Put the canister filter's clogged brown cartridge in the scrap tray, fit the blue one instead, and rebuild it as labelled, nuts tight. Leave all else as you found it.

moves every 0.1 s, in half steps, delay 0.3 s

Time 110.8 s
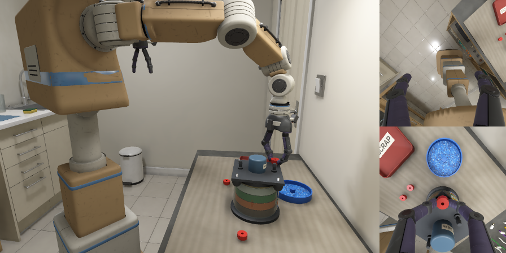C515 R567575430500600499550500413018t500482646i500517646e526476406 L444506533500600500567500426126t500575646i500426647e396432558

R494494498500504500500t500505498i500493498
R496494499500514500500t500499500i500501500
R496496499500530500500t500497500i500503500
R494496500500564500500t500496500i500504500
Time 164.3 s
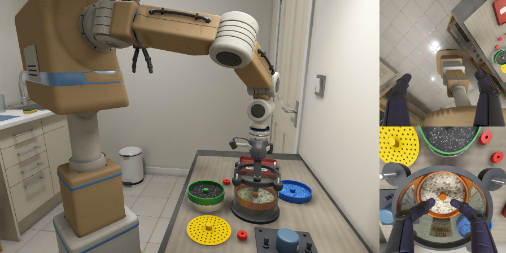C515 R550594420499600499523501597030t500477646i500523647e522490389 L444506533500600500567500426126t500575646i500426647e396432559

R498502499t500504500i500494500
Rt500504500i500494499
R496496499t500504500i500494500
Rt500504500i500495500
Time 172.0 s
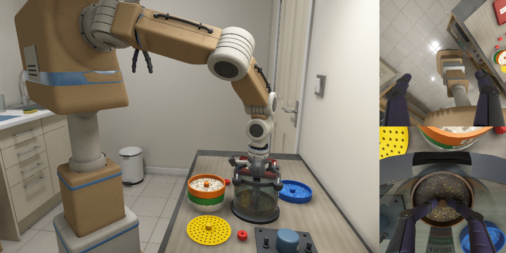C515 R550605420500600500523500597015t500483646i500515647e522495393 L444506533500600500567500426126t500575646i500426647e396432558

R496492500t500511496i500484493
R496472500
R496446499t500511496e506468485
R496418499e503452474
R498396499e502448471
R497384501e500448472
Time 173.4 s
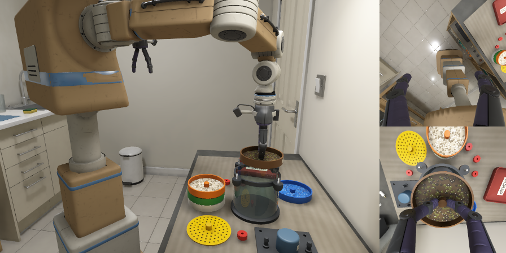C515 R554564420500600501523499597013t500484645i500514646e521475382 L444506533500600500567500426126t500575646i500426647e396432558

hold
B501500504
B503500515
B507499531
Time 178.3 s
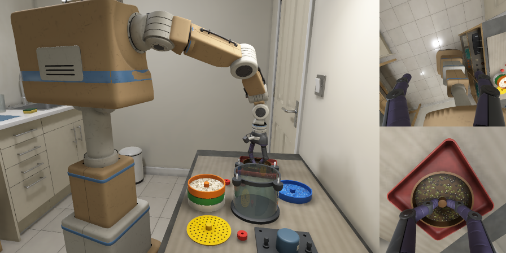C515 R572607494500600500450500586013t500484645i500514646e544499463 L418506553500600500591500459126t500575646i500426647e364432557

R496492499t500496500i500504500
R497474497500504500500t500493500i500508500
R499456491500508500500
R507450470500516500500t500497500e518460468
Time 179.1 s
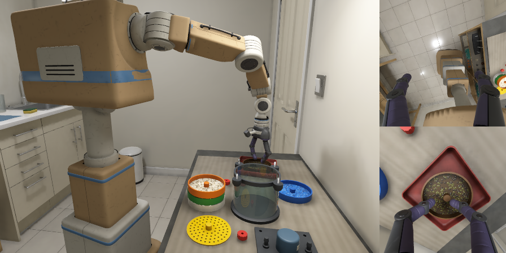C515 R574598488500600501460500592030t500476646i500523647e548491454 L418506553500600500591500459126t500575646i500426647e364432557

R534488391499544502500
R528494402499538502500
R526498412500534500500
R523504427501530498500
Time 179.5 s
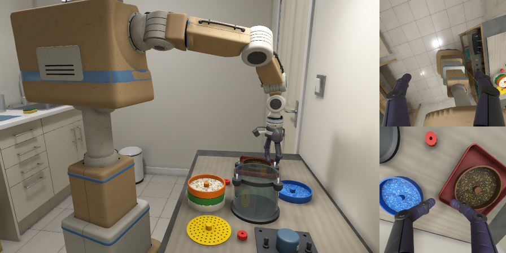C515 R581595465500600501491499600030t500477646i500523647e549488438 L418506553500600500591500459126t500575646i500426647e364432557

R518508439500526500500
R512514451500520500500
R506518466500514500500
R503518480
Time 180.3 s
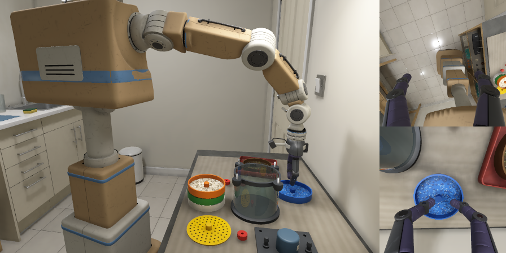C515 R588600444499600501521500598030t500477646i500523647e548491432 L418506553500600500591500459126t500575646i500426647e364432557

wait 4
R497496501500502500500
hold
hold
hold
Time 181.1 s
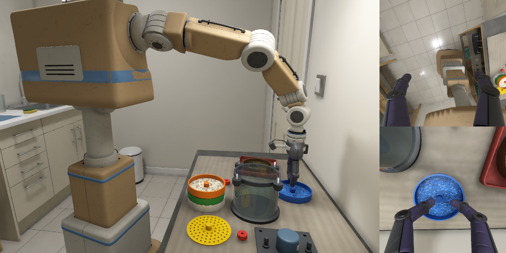C515 R588601444500600501521500598030t500477646i500523647e548491432 L418506553500600500591500459126t500575646i500426647e364432557

R501510492
R506526485
R503530486
R500526494t500504500i500495500
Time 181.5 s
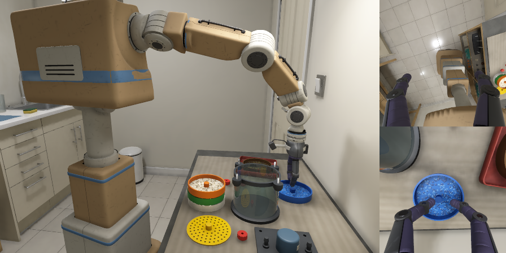C515 R589602444499600501521499598030t500477646i500523647e548493433 L418506553500600500591500459126t500575646i500426647e364432557

R499514497
R496502499t500504500i500495500
Rt500504500i500495500
Rt500504500i500495500
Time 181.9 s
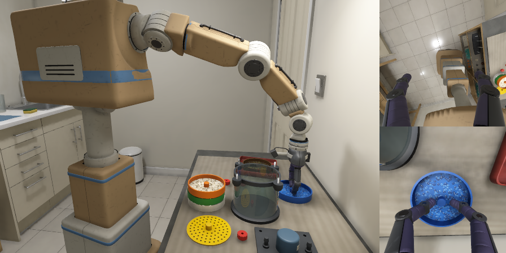C515 R590608442499600501521500598024t500479646i500520647e546499437 L418506553500600500591500459126t500575646i500426647e364432557

Rt500499500i500495500
Ri500495500
Ri500495500
Ri500495500
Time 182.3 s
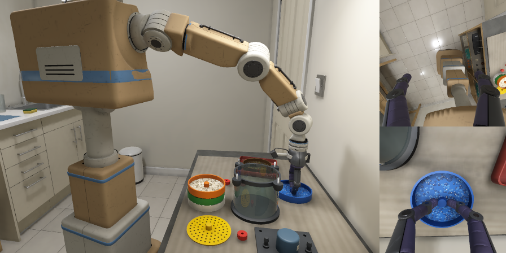C515 R590608442500600501522500598016t500482646i500515647e546499437 L418506553500600500591500459126t500575646i500426647e364432557

Rt500504499i500495498
Rt500509498i500491496
Rt500512496i500486493
hold
Ri500484493
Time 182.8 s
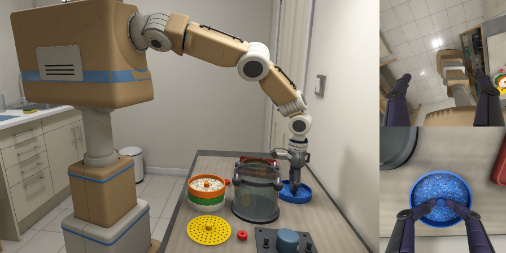C515 R590608442500600501521499598014t500481646i500512646e546499437 L418506553500600500591500459126t500575646i500426647e364432557

Rt500510497
hold
R496492500
R495474502
R492454510
R479438528
R467428548
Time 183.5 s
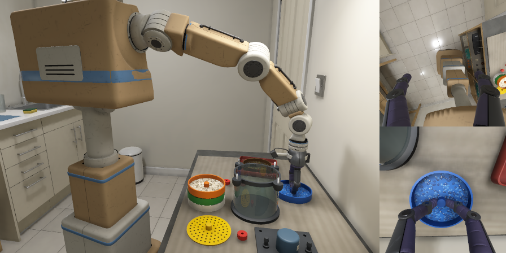C515 R589607442500600500521500598012t500482646i500511646e547497435 L418506553500600500591500459126t500575646i500426647e364432557

R459424564
R454424577500500500500
R453428581
R450430584
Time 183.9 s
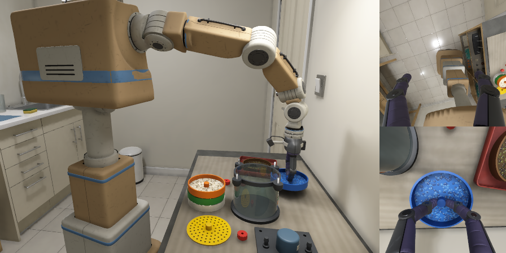C515 R585594450500600501521499598012t500482646i500511646e548485429 L418506553500600500591500459126t500575646i500426647e364432557

R447432585
R450434584e511484540
R450436582
R450438584
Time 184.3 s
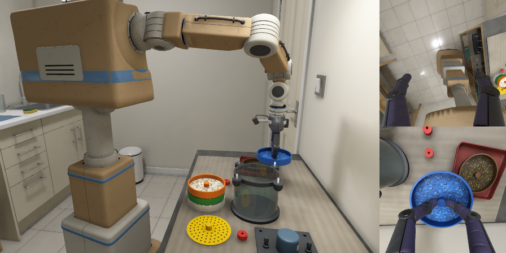C515 R575579468501600501521499598012t500482646i500511646e549481430 L418506553500600500591500459126t500575646i500426647e364432557

R454450573
R462460563e503484556 Le506500500
R471476545e503482548
R478488530
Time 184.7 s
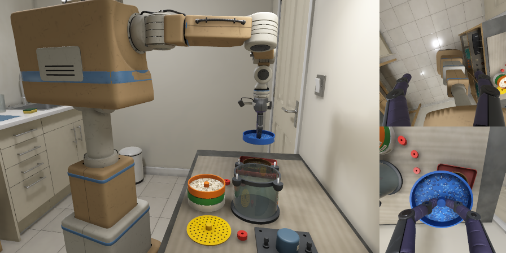C515 R566567486501600501521499598012t500482646i500511646e550478439 L418506553500600500591500459126t500575646i500426647e364433557

R487496517
hold
R496496499
hold
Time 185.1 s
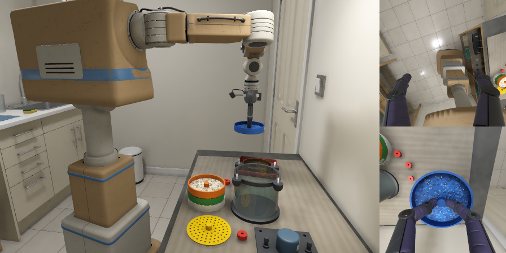C515 R560563495500600501521499598012t500482646i500511646e550476446 L418506553500600500591500459126t500575646i500426647e364432558

hold
B498500492
B496501477
B493501461
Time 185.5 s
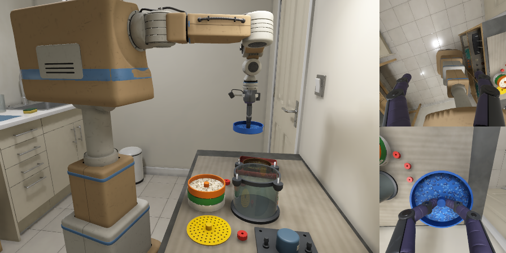C515 R560563495500600501521499598012t500482646i500511646e550476446 L418506553500600500591500459126t500575646i500426647e364432558

B490502448
B487502439
B486502432
B486502430
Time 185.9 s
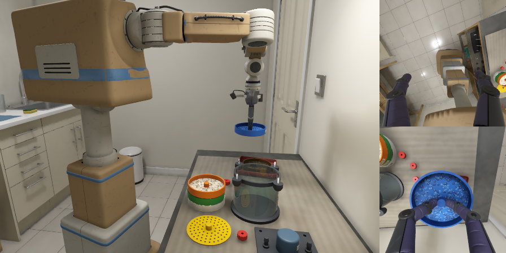C515 R561563481500600501529499596012t500482646i500511646e546476429 L424506551500600499588500452126t500575646i500426647e372432560

B487502433
B488502438
B489502447
Rt500511496i500485494 B492501462
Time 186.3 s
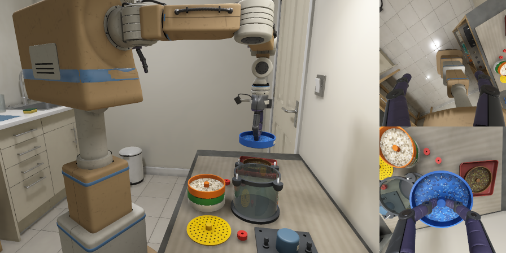C515 R557563445500600501548499588012t500482646i500511646e532476398 L437506541500600500576500435126t500575646i500426647e389432561

B496501478
L497498501
hold
hold
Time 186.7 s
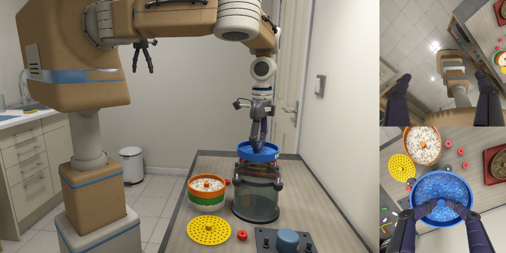C515 R550563422500600501560499580012t500482646i500511646e521476381 L445506534500600500566500425126t500575646i500426647e398432560

hold
hold
R496498494500468500500e500490504
R495502492500438500500
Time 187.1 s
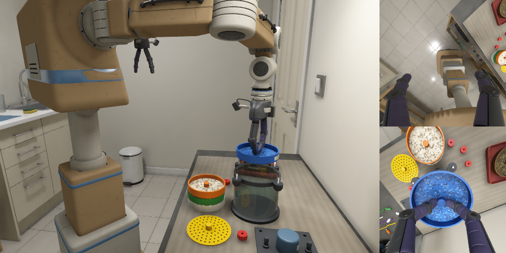C515 R550563422500600501560499580012t500483646i500512646e520476381 L445506534499600500566500425126t500575646i500426647e398432560

R496510492498440499500
R496516494498460499500
R496514499500480500500
R496508500
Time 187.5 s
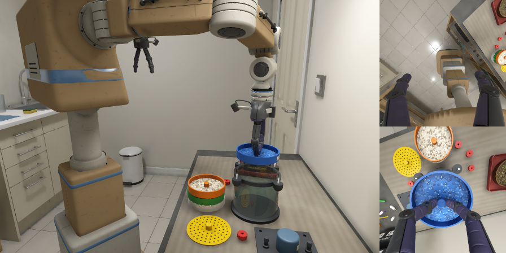C515 R550564420500600501536499593012t500483646i500512646e520475381 L445506534500600500566500425126t500575646i500426647e398432560

R496502500 L496498500
hold
hold
hold
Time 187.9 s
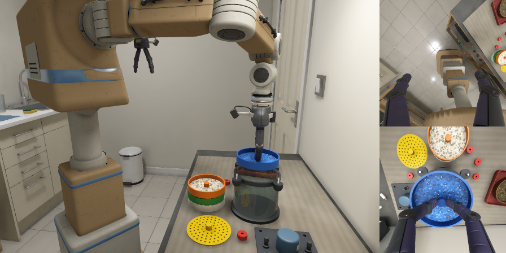C515 R550567420500600500523500597012t500483646i500512646e520476381 L445506534500600500566500425126t500575646i500426647e398432560

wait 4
R496496499
hold
R494496498
hold
hold
hold
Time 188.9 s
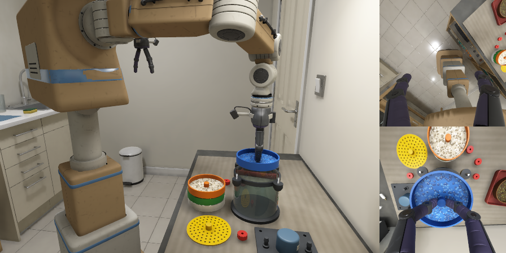C515 R550567420500600500523500597012t500483646i500512646e520476381 L445506534500600500566500425126t500575646i500426647e398432560

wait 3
R499510504e504514508 Le500506494
R502522507
R500526504
R500526504501502498500
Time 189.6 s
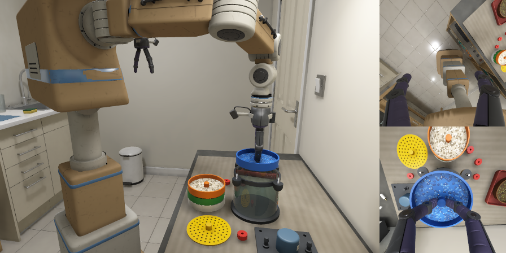C515 R550568420500600500523500597012t500483646i500512646e520477381 L445506534500600500566500425126t500575646i500426647e398432560

R497528501
R496528500
R496536500
R496546500
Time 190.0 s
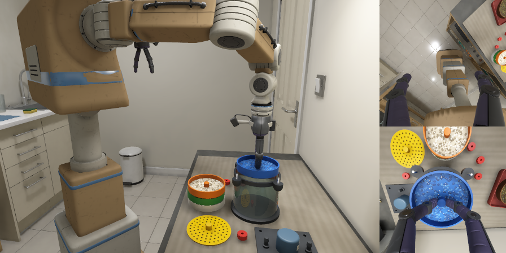C515 R550575420500600500524500597012t500483646i500512647e521480383 L445506534500600500566500425126t500575646i500426647e398432560

R496558499
R498564499
R497564501
R496558500
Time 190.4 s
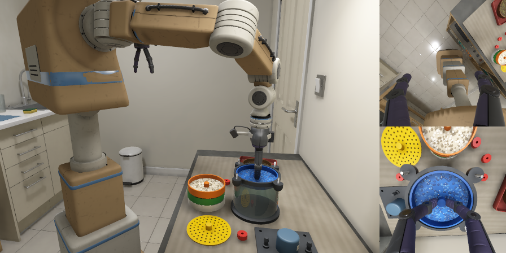C515 R550586421500600500524500597012t500483646i500512647e522485386 L445506534500600500566500425126t500575646i500426647e398432560

R496552500
R496542499
R497530501
R496520500
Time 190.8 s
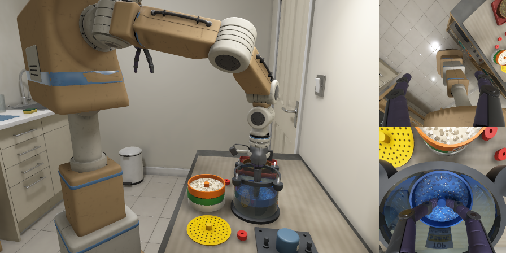C515 R550600421500600500524500597012t500483646i500512647e522492391 L445506534500600500566500425126t500575646i500426647e398432560

R496508499
hold
hold
Rt500505498i500492497
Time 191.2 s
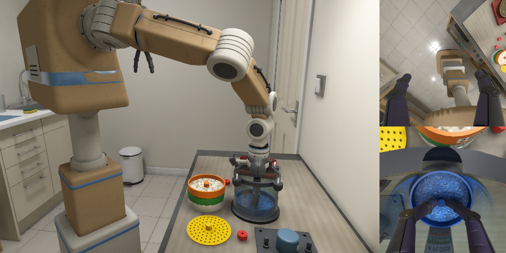C515 R550605420500600500524500597012t500483646i500512647e521496393 L445506534500600500566500425126t500575646i500426647e398432560

Rt500499500i500499500
Rt500498500i500502500
R497492501t500496500i500504500
R497472501t500493500i500511500
R497446501t500493500e507466488
R496420499t500498500
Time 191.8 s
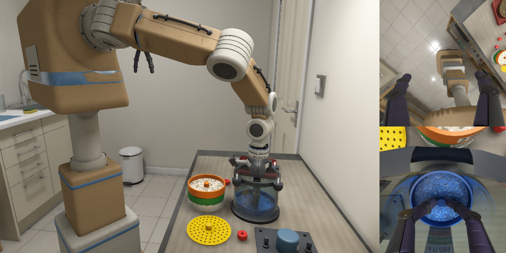C515 R550605420500600500524500597017t500480646i500514647e521496393 L445506534500600500566500425126t500575646i500426647e398432559

R496402499t500502500i500503500
R496402499499498502500
R494410500497492501500t500501500
R480424503497484501500
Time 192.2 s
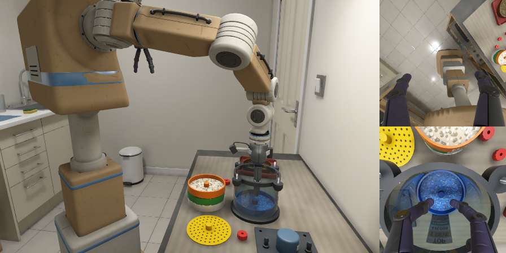C515 R550590421501600501524499597031t500475646i500523647e522486387 L445506534500600500566500425126t500575646i500426647e398432559

R464438510500474500500
R438458518500468500500
R415478522499462502500
R401498525499458502500
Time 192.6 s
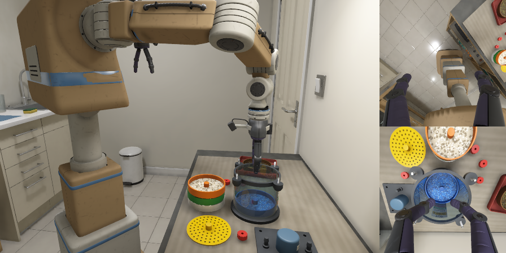C515 R547574422501600500512499599030t500477646i500523647e520480381 L445506534499600500566500425126t500575646i500426647e398432559

R398514528499456502500e506502513
R405526527499458502500
R417532523499464502500
R436540517499470502500
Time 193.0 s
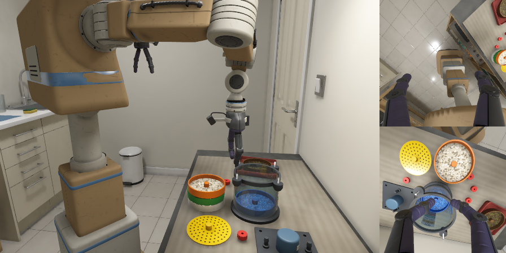C515 R528573427501600500482500598030t500476646i500523647e520479380 L445506534500600500566500425126t500575646i500426647e398432559

R453542512502472501500
R469540508502478501500
R482534504500486500500
R490524503
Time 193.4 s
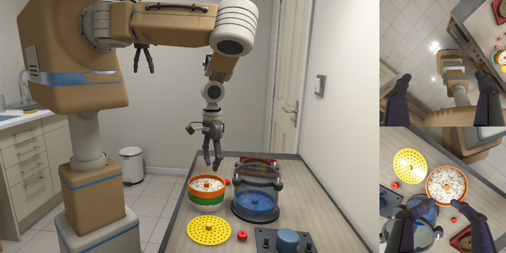C515 R514582431500600500459500591030t500476646i500523647e522484386 L445506534500600500566500425126t500575646i500426647e398432559

R496516500500498500500
hold
R496500499
hold
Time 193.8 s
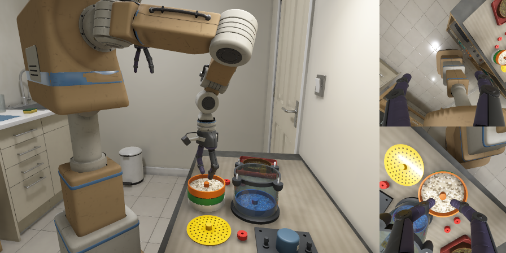C515 R512588432500600500453500588030t500476646i500523647e522488389 L445506534500600500566500425126t500575646i500426647e398432559

hold
hold
R497514501
R499530502
R499530502
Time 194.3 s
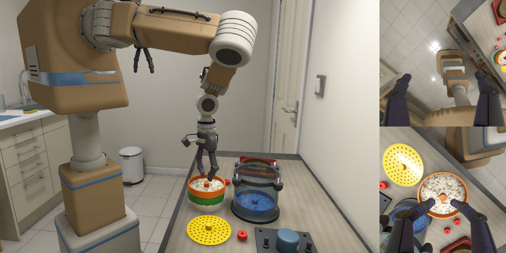C515 R512588431500600500453500588030t500476646i500523647e522488389 L445506534500600500566500425126t500575646i500426647e398432559

R498522499t500505500i500494500
R496512499
Rt500505500
Rt500505500i500494500
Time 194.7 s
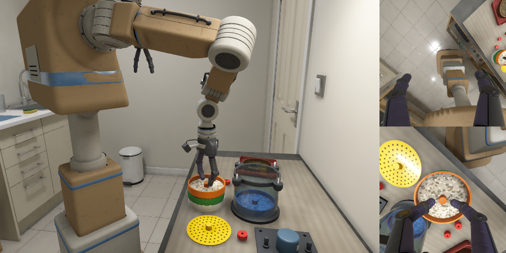C515 R512594432500600500453500588030t500477646i500523647e522491390 L445506534500600500566500425126t500575646i500426647e398432559

Rt500505500i500494500
Rt500505500i500494500
Rt500501499i500496498
Rt500505498i500491496
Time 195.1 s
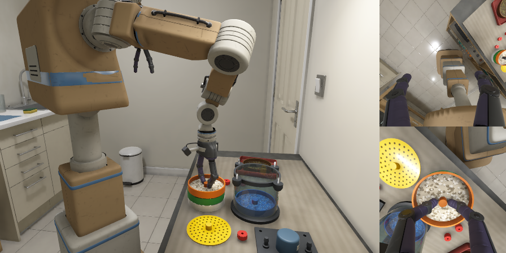C515 R512595432500600500453500588016t500483646i500516647e522492390 L445506534500600500566500425126t500575646i500426647e398432559

Rt500509496i500485493
R496492500t500511495i500484493
R496472500500506500500t500511495i500484493
R498448499500512500500t500511496
R497426501500522500500
R500416500500528500500e502458484
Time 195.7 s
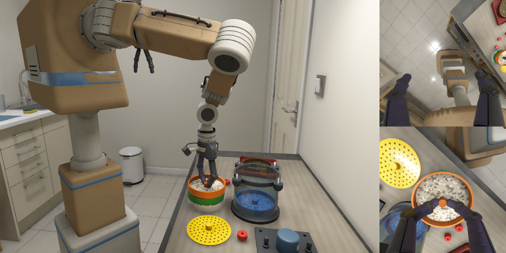C515 R512595432500600500453500588012t500485645i500514646e522491390 L445506534500600500566500425126t500575646i500426647e398432559

R510416497500530500500e501452481
R520426492500528500500
R536440488500528500500
R553456483498528499500
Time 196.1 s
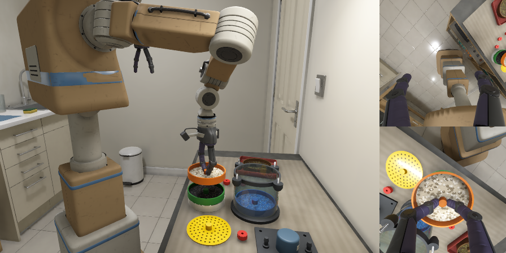C515 R513579432500600501469499595012t500485646i500514646e522482385 L445506534500600500566500425126t500575646i500426647e398432559

R572468478498532499500
R581478477500532500500
R579484476500530500500
R575486477498530499500
